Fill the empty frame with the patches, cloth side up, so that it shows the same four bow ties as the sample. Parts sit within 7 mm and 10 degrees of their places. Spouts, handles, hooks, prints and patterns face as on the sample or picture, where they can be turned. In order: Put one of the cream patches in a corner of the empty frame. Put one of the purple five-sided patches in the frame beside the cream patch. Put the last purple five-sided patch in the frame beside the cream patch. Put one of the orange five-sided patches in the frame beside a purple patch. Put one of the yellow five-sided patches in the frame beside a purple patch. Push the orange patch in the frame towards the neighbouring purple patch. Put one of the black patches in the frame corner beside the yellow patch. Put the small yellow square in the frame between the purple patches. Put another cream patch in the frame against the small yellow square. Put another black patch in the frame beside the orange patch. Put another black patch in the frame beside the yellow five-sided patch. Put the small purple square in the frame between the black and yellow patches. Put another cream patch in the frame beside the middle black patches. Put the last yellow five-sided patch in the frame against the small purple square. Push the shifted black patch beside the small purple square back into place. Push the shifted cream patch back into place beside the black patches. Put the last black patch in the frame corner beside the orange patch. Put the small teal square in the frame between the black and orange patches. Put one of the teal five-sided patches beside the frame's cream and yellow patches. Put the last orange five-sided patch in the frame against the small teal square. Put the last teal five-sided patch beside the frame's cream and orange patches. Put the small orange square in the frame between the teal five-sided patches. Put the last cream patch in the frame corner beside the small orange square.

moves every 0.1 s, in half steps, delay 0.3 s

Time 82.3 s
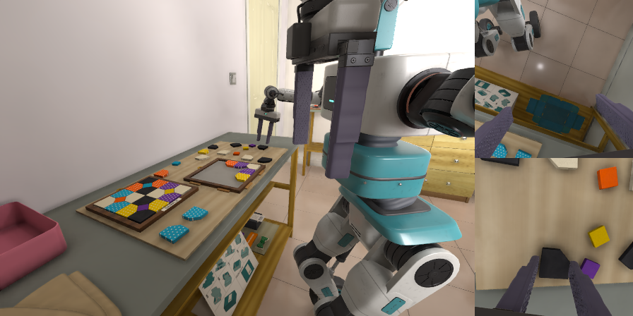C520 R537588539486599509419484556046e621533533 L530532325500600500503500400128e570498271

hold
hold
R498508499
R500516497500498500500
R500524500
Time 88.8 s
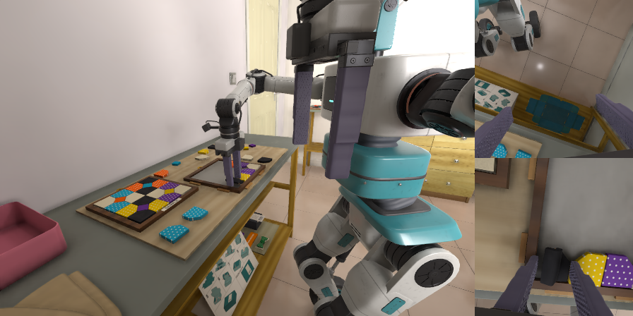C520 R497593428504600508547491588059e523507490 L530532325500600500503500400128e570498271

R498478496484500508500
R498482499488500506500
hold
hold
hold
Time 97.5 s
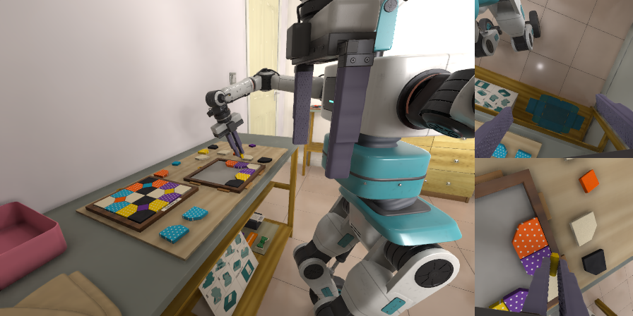C520 R503584467536592517583460539013e533506508 L530532325500600500503500400128e570498271

R498518479500510500500
hold
R500500500
hold
hold
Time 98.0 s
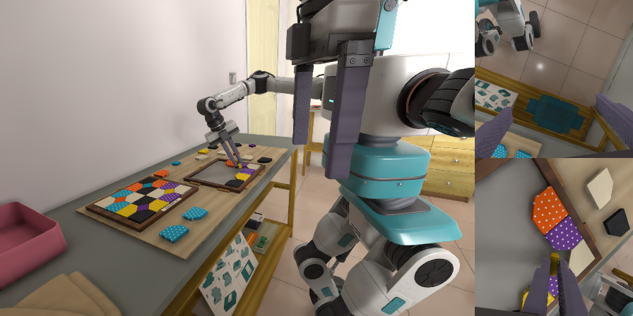C520 R502588459539591512587459526013e528508501 L530532325500600500503500400128e570498271

hold
R500500503
hold
hold
hold
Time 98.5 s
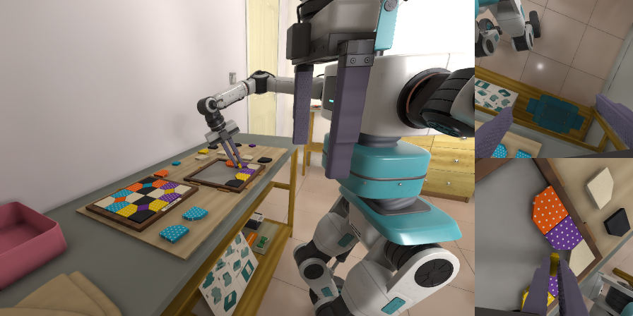C520 R502588460539591512587459527013e529508501 L530532325500600500503500400128e570498271

R498514499
R497528498
R495528497
R494518498499498502515
R496510499
hold
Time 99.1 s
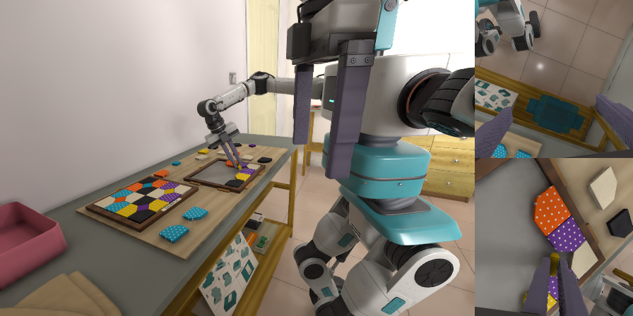C520 R501591459540591512587459527013e528510500 L530532325500600500503500400128e570498271

hold
R500498500499500502512
R497492500498502506500
R494490498497502515500
R494490498492500529500
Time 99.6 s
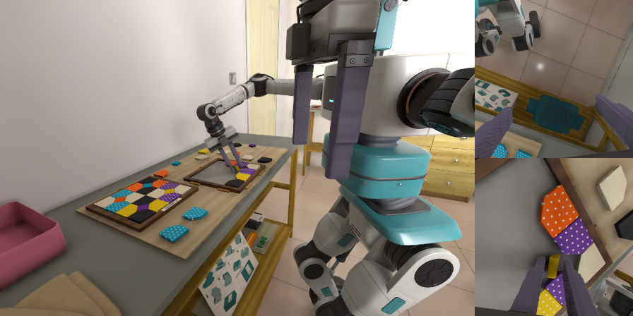C520 R501593459539591512587459528037e528511500 L530532325500600500503500400128e570498271

R494490498487500540500
R494490498486500544500
R492490497488500541500
R495494497491500526500
hold
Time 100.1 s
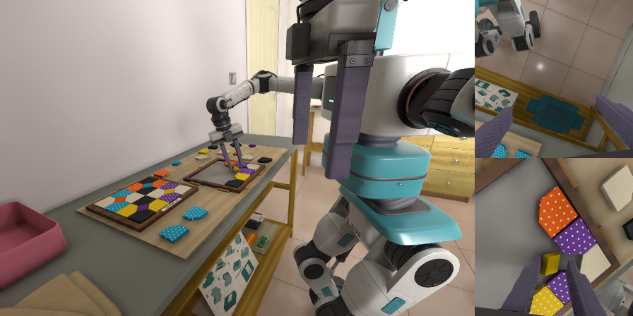C520 R499591459515599505594484529040e538507513 L530532325500600500503500400128e570498271

hold
hold
R517496507504498488500
R531496512506498477500
R529506511506500477500
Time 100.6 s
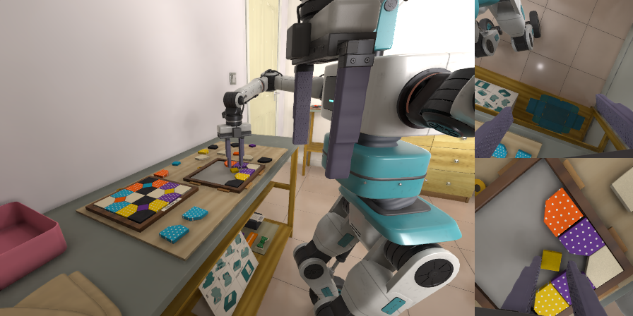C520 R498590458499600500596501529040e542507518 L530532325500600500503500400128e570498271

R524518507504500483500
R514518505
R503512502501500498500
R506506502
R512504504
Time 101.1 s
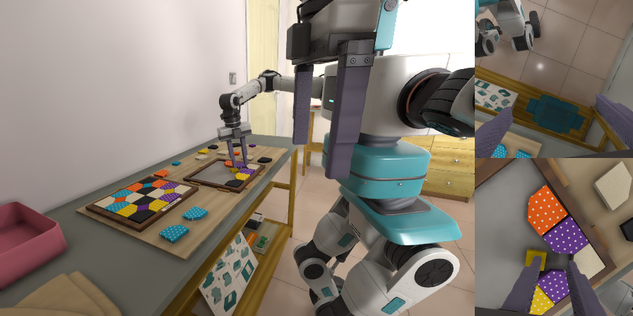C520 R505591461515599504594485530040e540508516 L530532325500600500503500400128e570498271

R514504505
R514504505501502498500
R512504504
R512504504
R512504504
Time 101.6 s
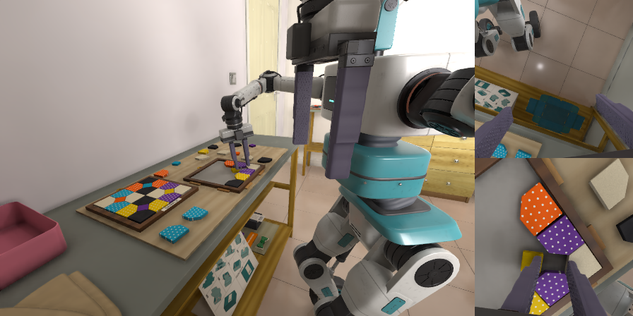C520 R506592461514599504594485530040e541508517 L530532325500600500503500400128e570498271

R514504505
R517504504
R518504506
R520504507
R520504507
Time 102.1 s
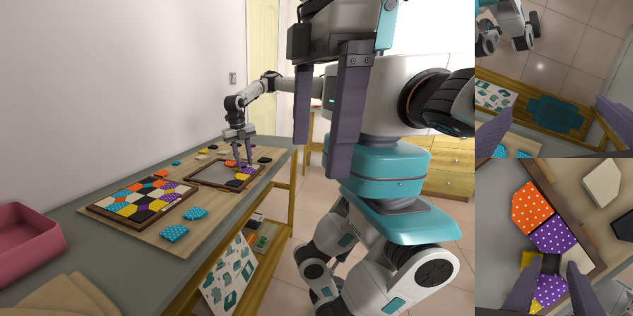C520 R510592462514599504595485529040e543508519 L530532325500600500503500400128e570498271

R518504506e510496510
R515504506e507494505
R511504505
R508502503
R503500502
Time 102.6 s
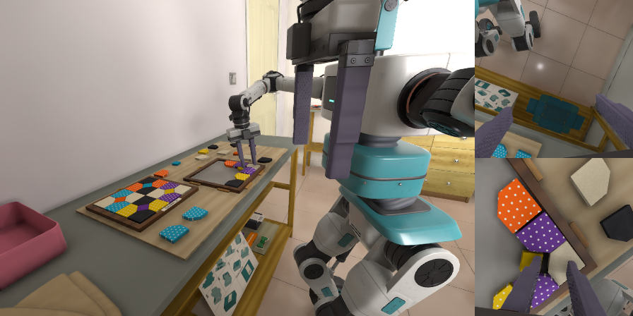C520 R514592463514599504595485529040e546507521 L530532325500600500503500400128e570498271

R500496500
R496490499499500502500
R490484497497500505500
R482482494497500508500
R477484491497500510500
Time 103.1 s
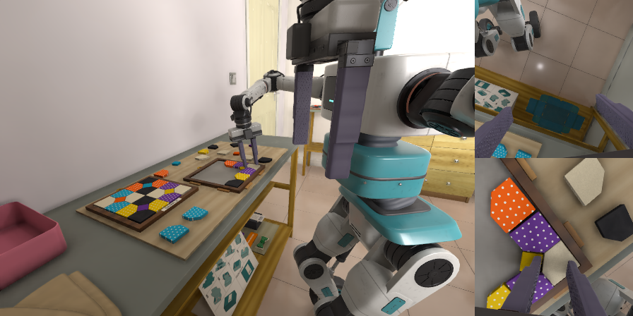C520 R515592464515599504594485529040e546507522 L530532325500600500503500400128e570498271

R482492494
hold
R498500499499500502500
hold
hold
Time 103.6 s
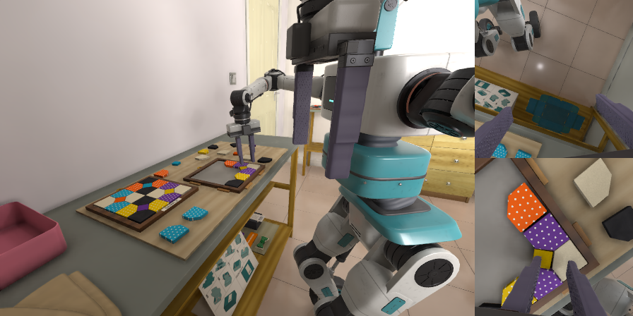C520 R511588463508600502595491529040e547506522 L530532325500600500503500400128e570498271

R509502504503502495500
R518504506504504491500
R517512504504504491500
R512520504502502494500
R506520502501502496500
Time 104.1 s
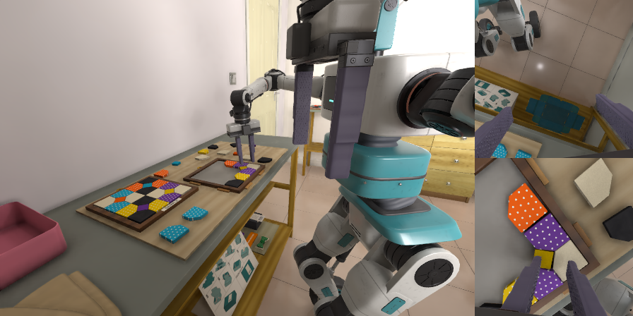C520 R512588463510599503595489528040e547506522 L530532325500600500503500400128e570498271

R502514501
R502506501500498500500
R504504501500496500500
R506502502500496500500
R507502500500496500500
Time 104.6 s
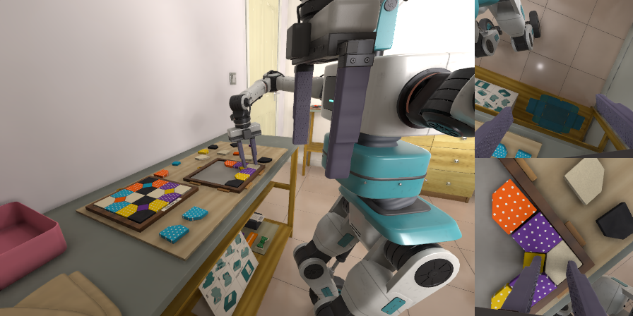C520 R514592464515599504595485526039e546508521 L530532325500600500503500400128e570498271

R504500501
R502496501
R497490500499500502500
R492484497499500504500
R482482494497500508500
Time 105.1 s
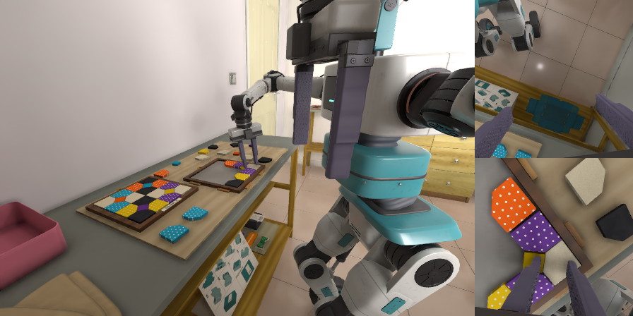C520 R515592464514599505595485529040e546508522 L530532325500600500503500400128e570498271

R474484491496500509500
R482492494497500508500
hold
hold
R501496506500490500507
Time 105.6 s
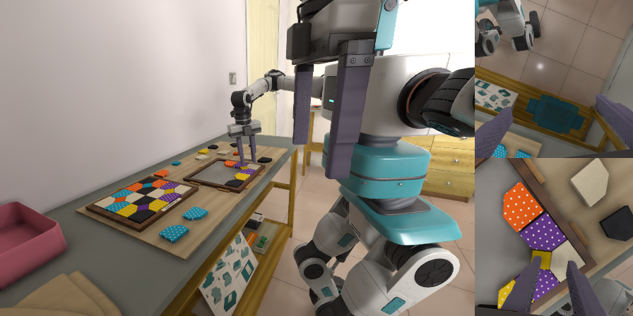C520 R511588463508600502595492529040e547507522 L530532325500600500503500400128e570498271

R501492513500478503500
R499490522499460504500
R501490530497444505500e533498523
R502492536494434505500e542500527
R502492538494426505500
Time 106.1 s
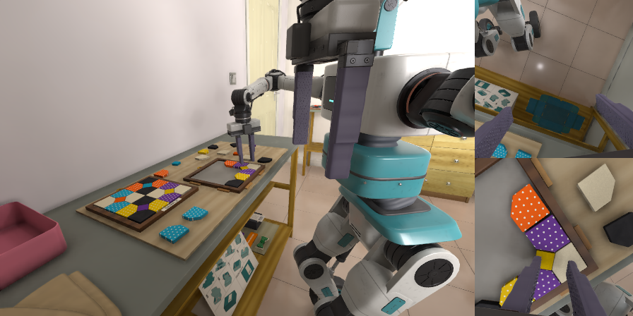C520 R511587464506600503591494540040e550507524 L530532325500600500503500400128e570498271

R501494540497424505500
R501496540495424504500
R501498540493422503500
R501498540493422503500
R501500540492424501500
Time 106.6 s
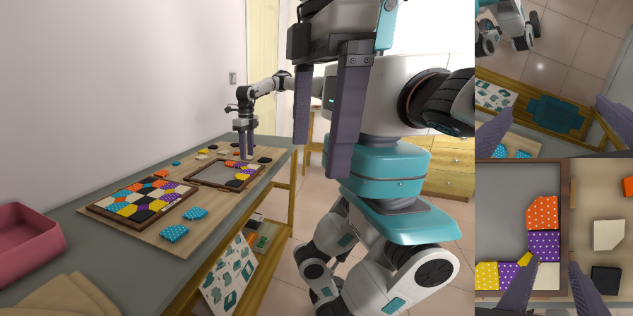C520 R511585474500600500547500588047e562509532 L530532325500600500503500400128e570498271

R501502540493424500500
R503504541494422498500
R501504540492422497500
R500506542493424495500e504498501
R501508540495424497500e498492499
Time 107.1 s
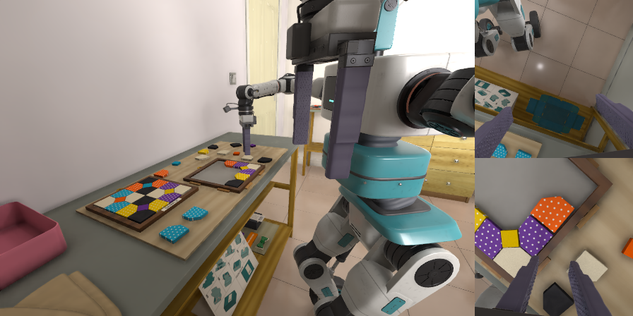C520 R512585487503600492470509595047e571513536 L530532325500600500503500400128e570498271

R501508537495428497500e494498498
R501510533496436495500
R501510523498454496500
R500508514500470497500
R500506507
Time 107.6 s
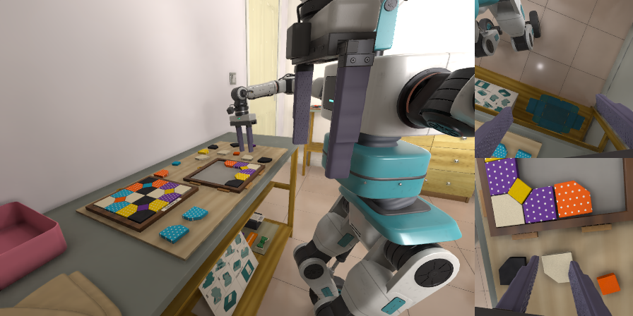C520 R512587496512599491421515559047e571513535 L530532325500600500503500400128e570498271

R500502503500496500500
hold
R500500500
R500502500
R497510500500498500500
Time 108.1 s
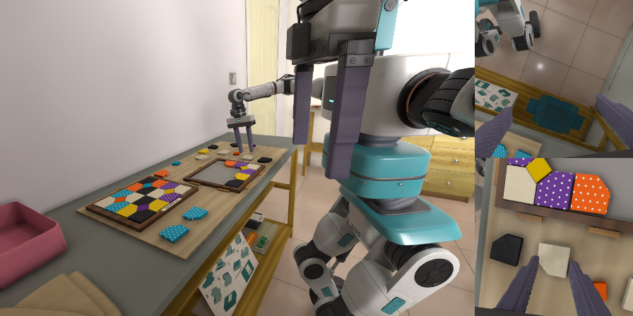C520 R512588499515599493411517542047e570513535 L530532325500600500503500400128e570498271

R497518500
R499526502500498500500
R500528500
R498524499
R500518500
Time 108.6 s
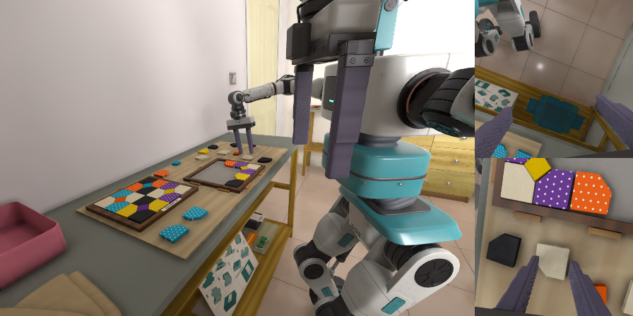C520 R512592499515599493410517541047e569514535 L530532325500600500503500400128e570498271

R500512500
R500508500
hold
R502508501502500501466
hold
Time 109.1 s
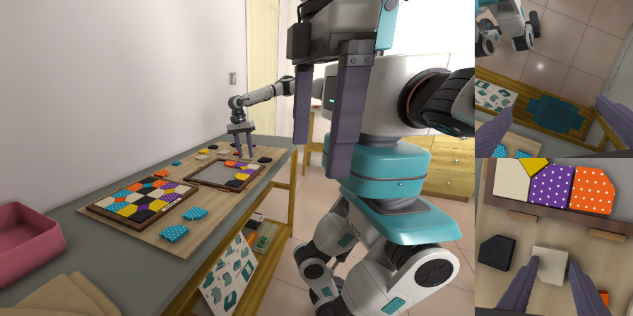C520 R512595499515599493410517541047e568514535 L530532325500600500503500400128e570498271

R502508501500500500500
hold
hold
hold
R492508504502500504493
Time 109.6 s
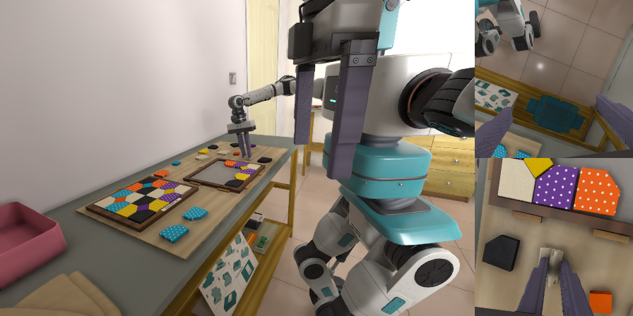C520 R513595499517598492410519540019e568514534 L530532324500600500503500400128e570498271

R492496504502500504504
R491476499
R494452484500502500500
R489444463498502496500
R483454441496502492500e450474477
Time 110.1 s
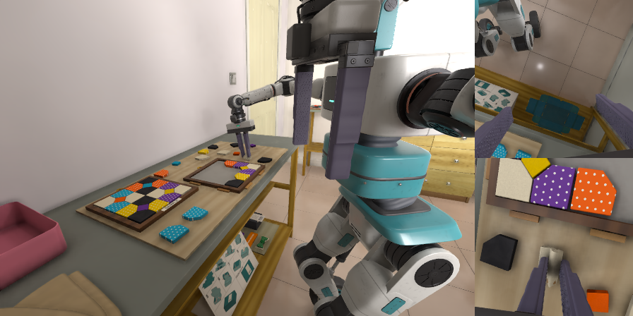C520 R511593499516599493410517541019e568514535 L530532325500600500503500400128e570498271

R477470425495502489500
R472486414495504489500
R473500410495504489500
R472502409494504491500
R474500413493504490500
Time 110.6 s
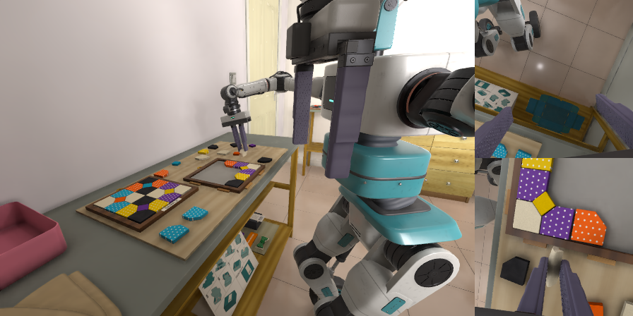C520 R506583480524597489413526542019e555509528 L530532325500600500503500400128e570498271

R476500419494504491500
R479504436495504494500
R487510456496502495500e472500470
R493510475
R497506490
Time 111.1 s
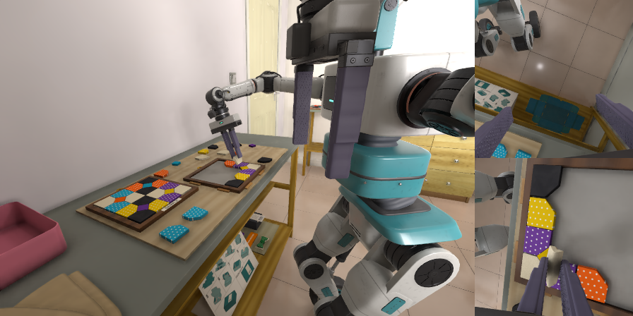C520 R500583460531594484417535544019e539509515 L530532325500600500503500400128e570498271

hold
hold
R499500502
R499514502
R498538503
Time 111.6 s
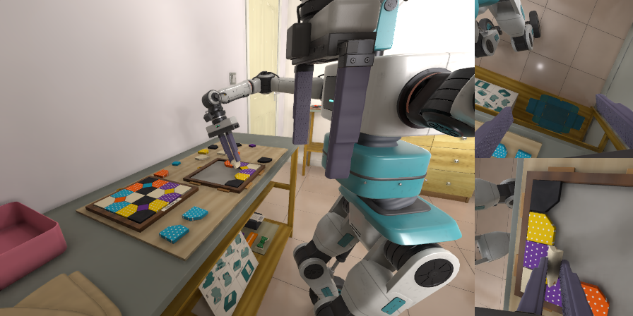C520 R499584457532593483418536544019e536509512 L530532325500600500503500400128e570498271

R494544505503500507500
R487526508509500521500
R491512506515500530500
R500508500518502533500
R505508496514500525500
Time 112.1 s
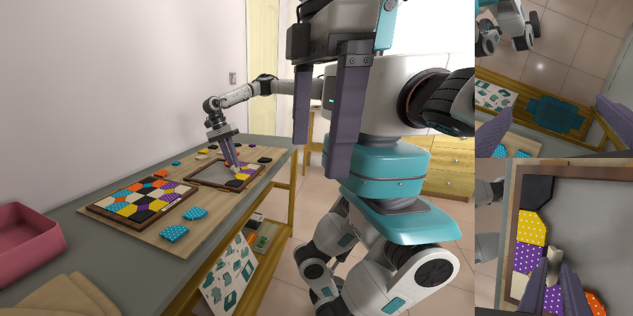C520 R497591458526596486415529545019e537511513 L530532325500600500503500400128e570498271

R504504498506500512500
hold
R501506498498500499500
R501506498498500499540
R503504500498500499540
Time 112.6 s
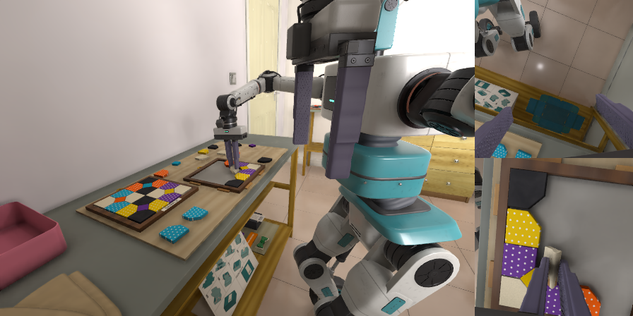C520 R497592458507600496412508547016e540508516 L530532325500600500503500400128e570498271

R503504500500500500540
R503504500500500500540
R501504498498500499540
R500500500498500499527
hold
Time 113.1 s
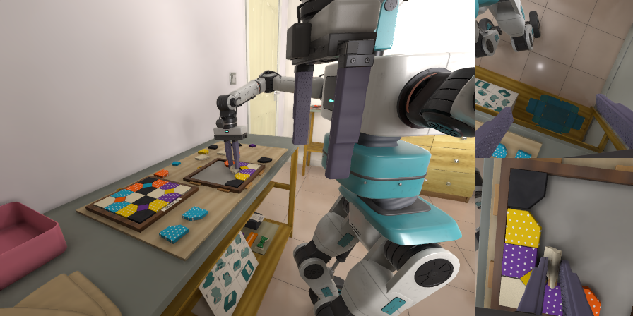C520 R497592458507600496412508547041e540508516 L530532325500600500503500400128e570498271

R500500500
hold
hold
R499494502504500505500
R495482504508500513500
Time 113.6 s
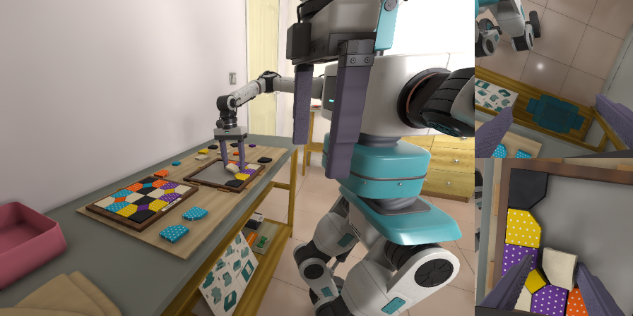C520 R497592457508600495412509547068e540508516 L530532325500600500503500400128e570498271

R493480503507500515500
R497488500504500508500
hold
hold
hold
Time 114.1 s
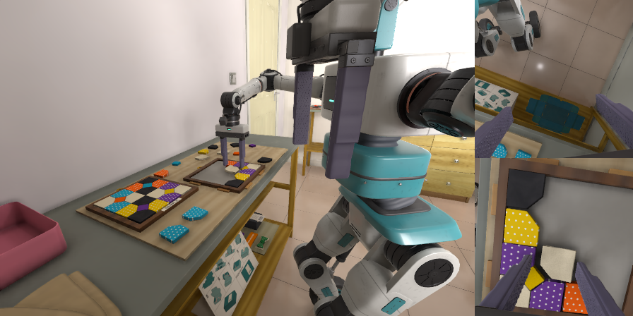C520 R497589458500600500412500547068e541506517 L530532325500600500503500400128e570498271

R520496489495500489500
R537496479489500480500e500498500
R536506481489500480500
R526516487493500485500
R513516492
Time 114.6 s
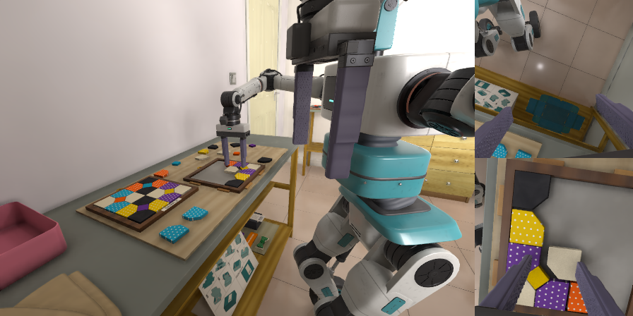C520 R501589456507600496412508547068e541506517 L530532325500600500503500400128e570498271

R505512496
R506508499
R508504499498502499500
R511504498
R514504498
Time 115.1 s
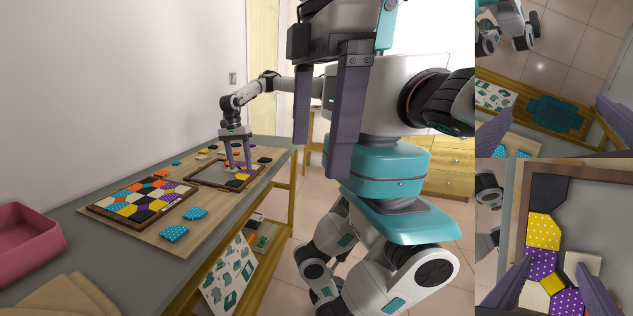C520 R504592454513599493413514547068e540508516 L530532325500600500503500400128e570498271

R514504498
R510502500500502497500
R507500500
R504498501
R499492502502500501500
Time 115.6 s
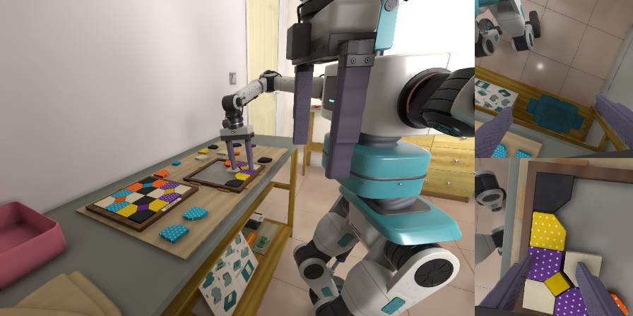C520 R506592453513599493413515547068e541508517 L530532325500600500503500400128e570498271

R492484504503500507500
R483482507504500508500
R477486511506500509500
R484492508
R495498504500500503500
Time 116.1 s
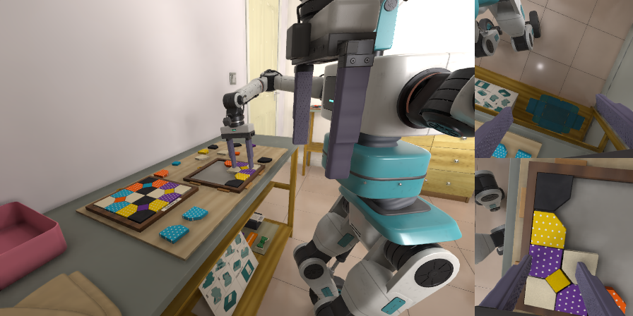C520 R505589454510599495413511548068e542506517 L530532325500600500503500400128e570498271

hold
hold
R500494514500496500478
R498488533501492498500
R496484558500486497500
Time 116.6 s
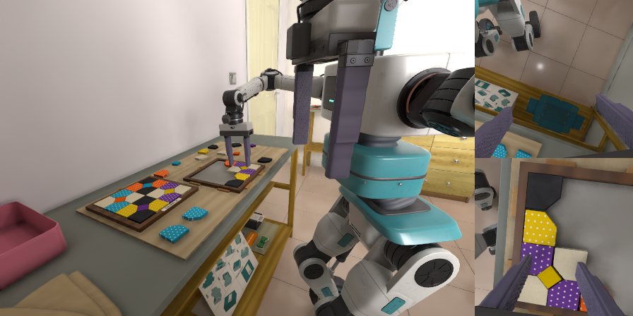C520 R503588455507600496413508548068e542506518 L530532325500600500503500400128e570498271

R495486580498478499500
R494488599500474497500e549502537
R494490609500472497500e548500532
R493492610500470497500
R493494610502470497500
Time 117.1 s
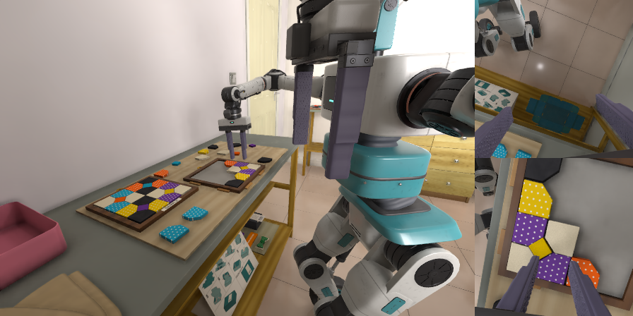C520 R502584473509600497406509534046e551507525 L530532325500600500503500400128e570498271

R492494612502470497500
R492498612500470497500
R493500610500470497500
R495504611502470497500
R495506611504470498500e505500503
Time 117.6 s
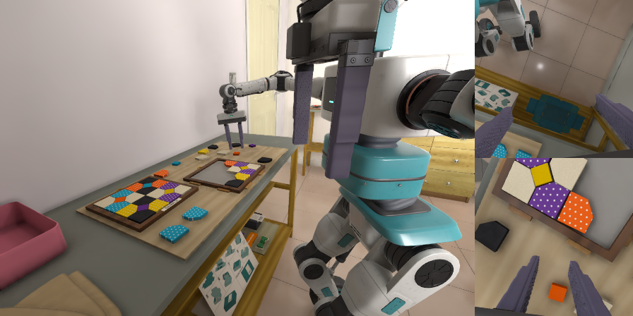C520 R500583504512599498401512506046e562509531 L530532325500600500503500400128e570499271

R493506610502470497500e500498500
R490508611501470498500e492500497
R491512609501470498500
R492514602504472498500
R492514590504474498500
